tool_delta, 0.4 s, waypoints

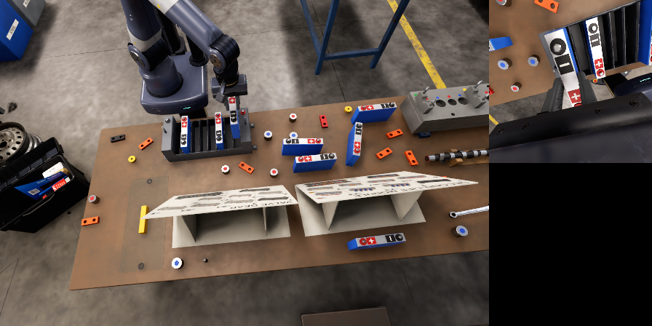R -87 691 564, 0 100 -1, -100 0 -8, 26. Base. Camera 1756, -6 90 44, 100 7 0

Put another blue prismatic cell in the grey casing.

R500499550500499500474 B500500500
